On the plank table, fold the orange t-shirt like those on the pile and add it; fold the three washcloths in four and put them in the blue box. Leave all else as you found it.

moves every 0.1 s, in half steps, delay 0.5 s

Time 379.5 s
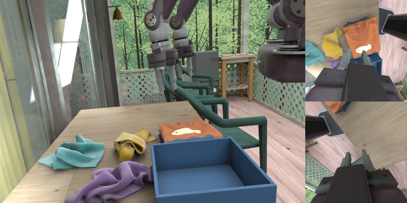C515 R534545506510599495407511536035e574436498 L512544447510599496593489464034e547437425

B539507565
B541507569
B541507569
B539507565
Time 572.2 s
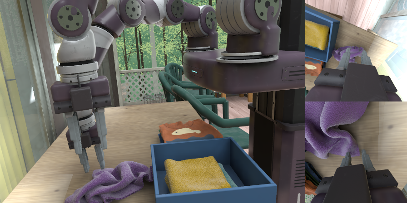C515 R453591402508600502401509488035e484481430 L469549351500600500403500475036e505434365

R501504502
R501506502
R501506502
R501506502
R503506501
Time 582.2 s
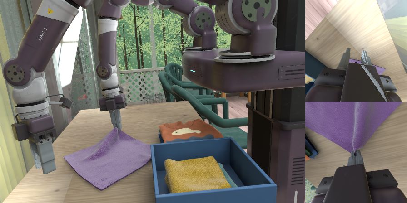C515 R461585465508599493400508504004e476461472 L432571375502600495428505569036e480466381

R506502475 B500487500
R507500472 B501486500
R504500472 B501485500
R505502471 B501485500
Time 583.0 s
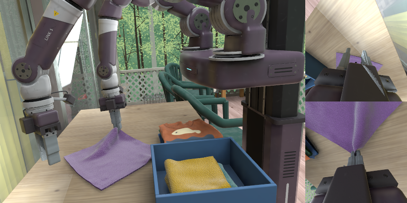C515 R461585465508600493400508504004e476461474 L430571385502600495428505569036e479466391

R505502466 B501483500
R503502467 B501483500
R505500466 B501483500
R507500465 B501483501
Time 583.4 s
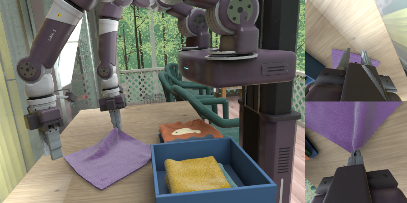C515 R461585465508599493400508504004e476461476 L430571392502600495428505569036e478466398

R506500468500500500500 B501483500
R506500468 B500483500
R506500468 B500483500
R506500468 B501483500
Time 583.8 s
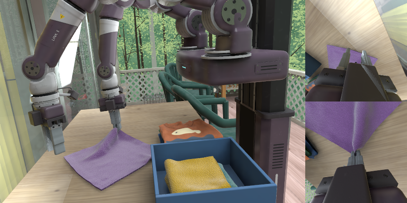C515 R461585465508599493400508504004e477462478 L428571399502600495428505569036e477466405

R504502469 B501484500
R504502469 B501485500
R505500471 B501485500
R505500471 B501485500
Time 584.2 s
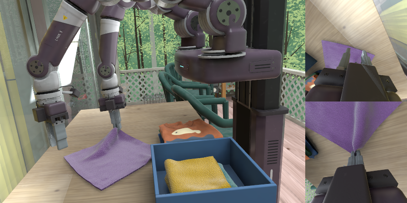C515 R461585465508599494400508504004e478462480 L428571407502600495427505569036e476466413

R505502474 B500486500
R505502474 B500487500
R506500475 B501487500
R505500478 B501488500
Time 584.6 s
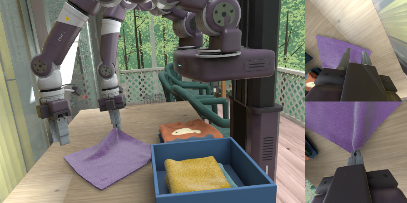C515 R461585465508599494400508503004e479463482 L427571414502600495427505569036e475466420

R504502479 B500489500
R504500479 B500490500
R505500481 B501490500
R505500485 B501491500
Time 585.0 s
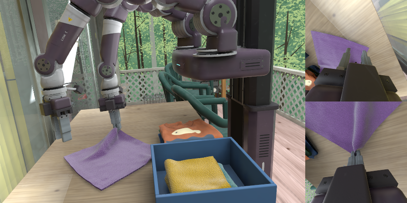C515 R461585465508599493400508504004e480464485 L426571420502600495427505569036e474466426

R503502489 L501502502 B500493500
R503500489 B500494500
R504500488 B500495500
R502502492 B500496500
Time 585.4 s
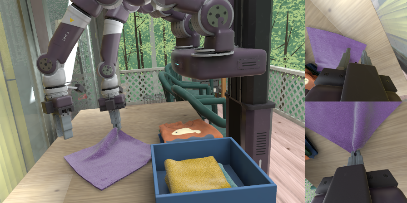C515 R461585465508599493400508503004e481465487 L425571424502600495427505569036e474466431

R501502494 B500497500
B500498500
hold
hold
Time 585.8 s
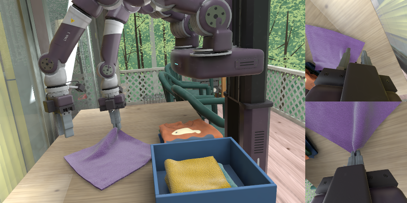C515 R461585465508599493400508503004e481465489 L425571427502600495427505569036e473466434

L499518506499506498500
L496536512499510498500
L492544514499512498500
L492542514498514497500
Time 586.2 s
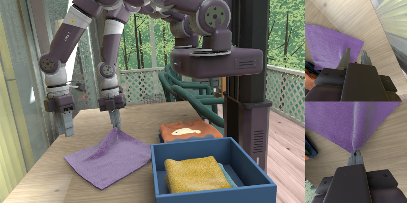C515 R461585465508599493400508504004e481466489 L425571429502600495427505569036e473466435

L492542514498514497500
L494540513499512498500
L496530509
L499520503
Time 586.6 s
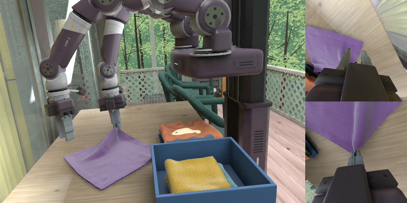C515 R461585465508599493400508504004e481466489 L424576430503600495431506572036e472470436

L503516501
L503516501
L501514502
L500514500
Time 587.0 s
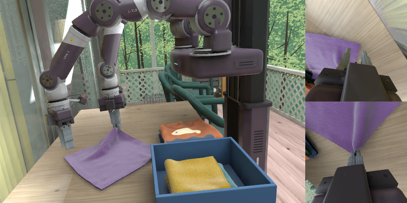C515 R461585465508599493400508504004e481466489 L422585433506600493438509578036e469480438

L500514500
L503514501
hold
hold
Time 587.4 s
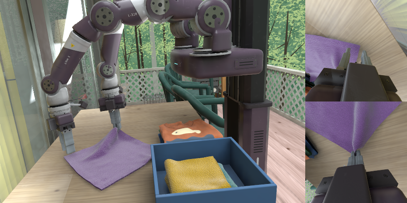C515 R461585465508599493400508504004e481466489 L422589433505600493438509578036e469483439

hold
hold
hold
L501504502
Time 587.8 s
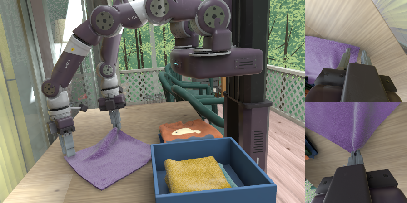C515 R461585465508599493400508504004e481466489 L422591433505600493438509578036e469486439

hold
L503506501
L502506499
L502506499
L503506501
L501506502
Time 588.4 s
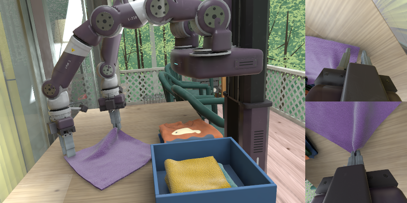C515 R461585465508599493400508504004e481466489 L422592433505600493438509578036e469486439

L501506502500500500495
L503506501
L503506498500500500492
L505504497
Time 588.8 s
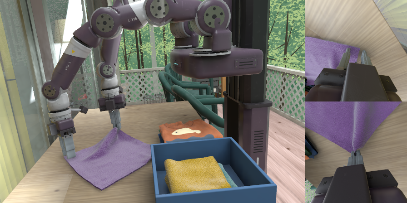C515 R461585465508599493400508504004e481466489 L422593433505600493438509578036e469487438

L505504497500500500494
L505506497
L505506497500500500496
L507506496
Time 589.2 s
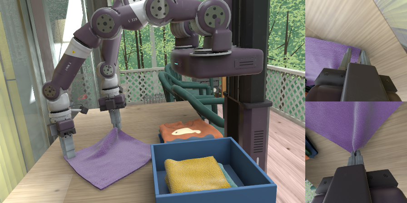C515 R461585465508599493400508504004e481466489 L422593433505600493438509578026e469488439

L505506497502500499496
L505504497
L505506497500500500496
L507506496
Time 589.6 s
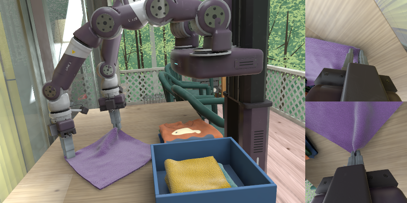C515 R461585465508599493400508504004e481466489 L422593432505600493438509578017e469488438

L506506499500500500497
L507506496
hold
L507506496
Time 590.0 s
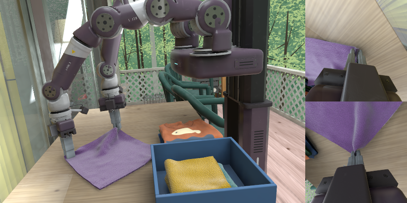C515 R461585465508599493400508504004e481466489 L423593431505600493438508578008e469487438

hold
L506504499500500500490
hold
L504506500
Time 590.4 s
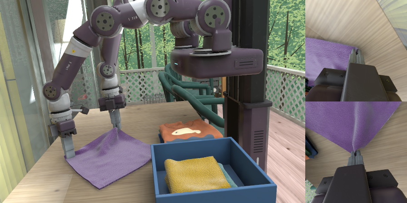C515 R461585465508599493400508504004e481466489 L423593431505600493438508578005e469487437

hold
hold
R502500499 L504498500
R502498499 L504490500
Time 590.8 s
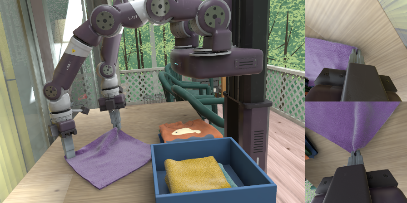C515 R461585465508599493400508504004e481466489 L424593430505600493438508578004e469486437

R501496502 L504484500
R502496503 L503480501
R503496501 L501480502
R501494502 L501480502
R500484512502504503500 L504470502503492501500
R499474524506510506500 L506460506504484502500
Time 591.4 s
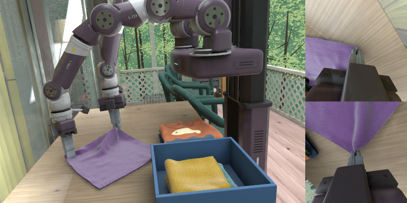C515 R461585465508599493400508504004e481465489 L424592430505600493438508578004e469485437

R499468529509512506500 L508456509505482504500
R497468530509512506500 L510456508505482504500
R497470530507510507500 L509456506505480504500
R497468530506510506500 L507454507505480504500
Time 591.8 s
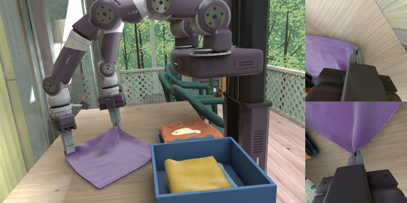C515 R461583465508599493400508504004e482464489 L424588430505600493438508578004e470481437

R492460533505506504500 L512452512504480502500
R487454536 L514450515502480503500
R485450537501498502500 L512450516501480502500
R485450537502498503500 L513450518501480502500
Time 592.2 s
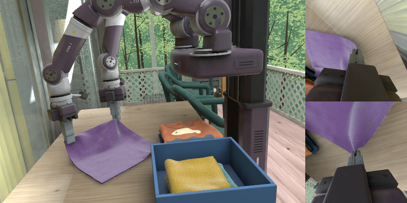C515 R460577471503600497401503511004e483457492 L425578432503600497429504570004e472471436

R484450536502498503500 L515450517499480503500
R484450536499498503500 L514450515498480501500
R485450537499498503500 L514450515500480500500
R484452536 L515452517501480502500
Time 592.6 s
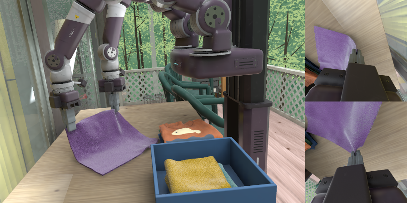C515 R458568477500600500401500515004e485449497 L427568434500600500419500559004e475460437

R482458535501496502500 L511456521501482502500
R479462534501494502500 L509462525500484500500
R477466535501494502500 L505464527500484500500
R477466535502494503500 L505464527501484502500
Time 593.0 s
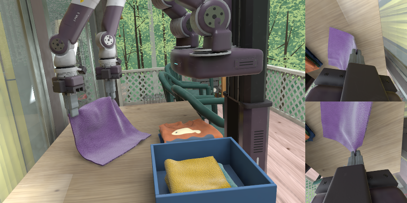C515 R454557485498600499401498513004e487440505 L430556437498600499411498546004e480450439

R479466534502494503500 L505464527501484502500
R479464534501494502500 L507466526501484502500
R477464535499494503500 L505464527499484503500
R477466535499494503500 L505464527501484502500
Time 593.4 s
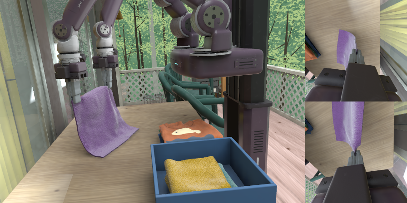C515 R450547493496600499401496510004e490434512 L432547442497600500406497534004e485443442

R479464534502494503500 L508466528501484502500
R477466535502492503500 L506468529501484502500
R475478544501492502500 L504478537500484500500
R472488550500492500500 L501488547500484500500
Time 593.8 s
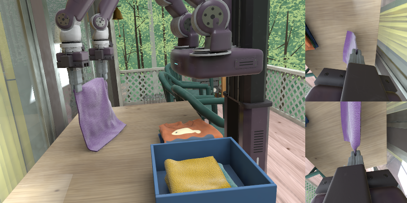C515 R445539501495600500400495506004e491430517 L433539448495600500403496522004e489438445

R469494552500492500500 L498494550500484500500
R471494553501492502500 L498494550503484501500
R473494552501492502500 L501494551503486501500
R476494548503494501500 L503494547501486502500
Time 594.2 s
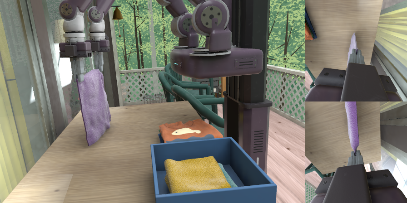C515 R439531508493600499400493501004e493427523 L434531454494600499401494511004e493433448

R484496531503496501500 L502496529
hold
L501500497502498499500
L502502496
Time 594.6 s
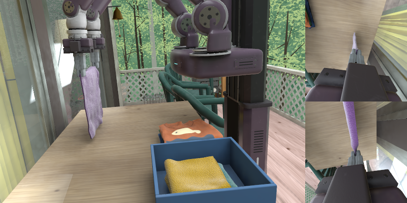C515 R433529520493600499400493495004e491428528 L434528465494600499400494499004e494434453

hold
hold
hold
hold
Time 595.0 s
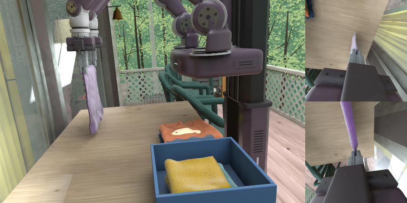C515 R429528527493600499401493492004e489429531 L434527472494600499400493493004e494434456

hold
L502500499
hold
hold
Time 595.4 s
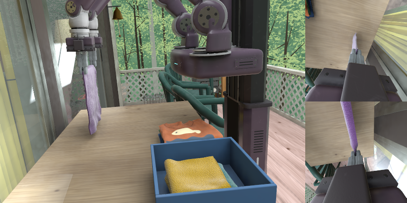C515 R429528527493600500401493492004e489429531 L434528471494600500400494492004e494434456

hold
hold
hold
hold
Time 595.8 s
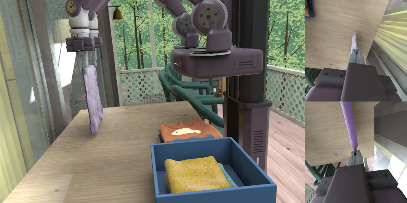C515 R429528527493600500401493492004e489429531 L434528471494600500400494492004e494434456

hold
hold
hold
hold
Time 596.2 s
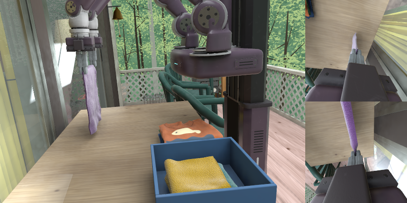C515 R429528527493600500401493492004e489429531 L434527471494600500400494492004e494434456

hold
hold
hold
hold
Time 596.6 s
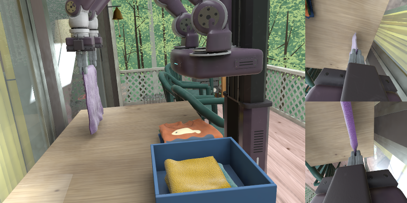C515 R429528527493600500401493492004e489429531 L434527471494600500400494492004e494434456

R494514501 L494512501
R488526503 L488522503499500503500
R483530503498498501500 L483526503
R488528503 L486524504499498503500
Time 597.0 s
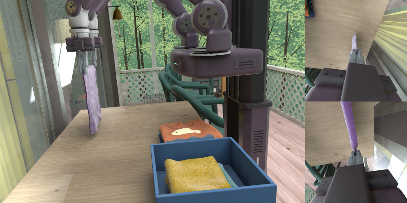C515 R429528527493600500401493492004e489429531 L434527471494600500400494492004e494434456

R508520505 L507520503
R529514505 L528512504500500500500
R540508504502500499500 L542508503
R540508504 L542508503
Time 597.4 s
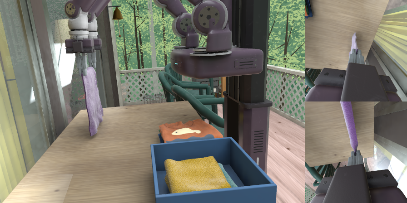C515 R427530527493600500401493492004e486431531 L432530472494600499401494492004e492436456

R540510504 L537510503501498497500
R538510505501498497500 L537512503
R538512505 L539514502501500497500
R537516503500500496500 L537514503500500496500
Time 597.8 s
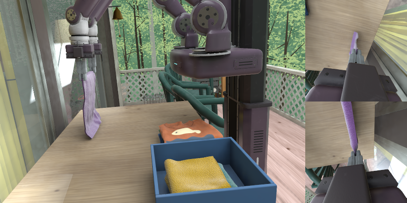C515 R428535528493600499401493491004e485432532 L433534472493600499401493492004e492437457

R534518502 L535516504
R534518502501500497500 L534518502500500496500
R535518504501500494500 L536518501
R535516504 L536516501501498497500
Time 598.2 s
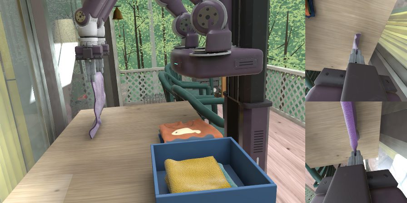C515 R436537529494600499401494491004e489429532 L441536473494600499401494491004e495434458

R534518502501498497500 L534516502500498496500
R534518502501498497500 L534518502500500496500
R533518503500500496500 L532518502501500497500
R530518503500500496500 L529518501501500497500
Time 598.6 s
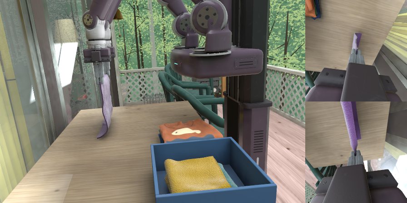C515 R444540529496600499400496491004e490429532 L448539474497600499400497492004e497434458

R527518502 L529520501500500496500
R527518502501500497500 L527518502
R528518504502500496500 L529518501501498497500
R528518504 L529518501502498496500
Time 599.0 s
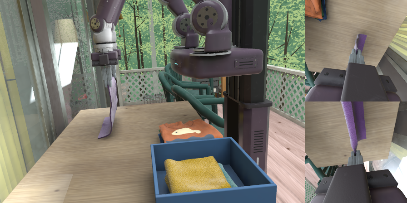C515 R451544530499600500400499491004e491429532 L456543475499600499400499492004e498433459

R527518502501498497500 L529520501
R529520501500498496500 L529520501500500496500
R527520502500500496500 L527518502
R528520504 L527518502500500496500
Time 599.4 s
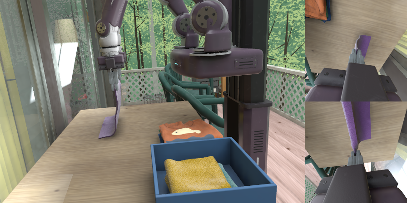C515 R457548530501600500400501491004e490430533 L462547475501600499400501492004e499434460

R530520503501500497500 L527520502
R529520501501500494500 L529522501501500494500
R527520502501500494500 L529522501501500494500
R528522504501500494500 L529522501501500494500
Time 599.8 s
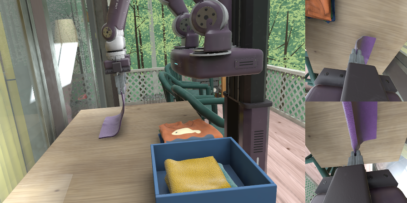C515 R463552531503600500400503491004e489431533 L467551475503600500400503491004e499435461

R528522504501500494500 L529520501
R529520501 L529520501500500496500
R529520501500498496500 L529520501501500494500
R525520503500498496500 L526520500501500494500
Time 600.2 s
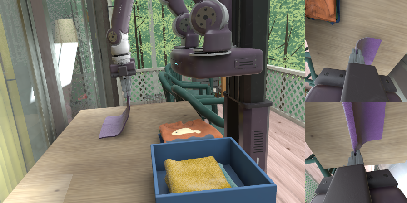C515 R468556531506600500401506491004e488433533 L473555476506600500401506492004e499437463

R515514502500500496500 L516514499
hold
hold
hold
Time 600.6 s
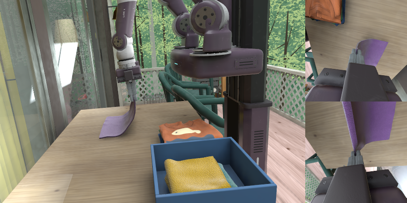C515 R474560532509600501401509491004e486436532 L479559477509600500401509492004e498439465

L499502498
R490502499502500499500 L490504499501498497500
R480504498502500496500 L480504498501498494500
R475506497503500493500 L475506497500500493500
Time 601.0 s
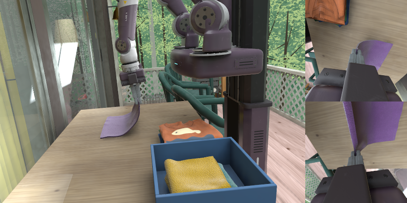C515 R478563532512599500401512491004e484438533 L482562477511599501401511492004e497440466

R475506497501500494500 L474508495499500494500
R475508497501500494500 L474510495500500496500
R475512497500500496500 L475512497501500494500
R472514496500500496500 L474514495
R472514496501500494500 L472514496501500497500
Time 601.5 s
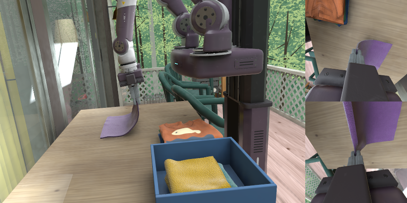C515 R475563532513599501401513491004e483438532 L480563477513599501401513491004e496442465

R472512496 L472512496500500496500
R472514496501500497500 L474514495500500496500
R473516498500500496500 L475518497500500496500
R475520497500500496500 L475520497502500496500
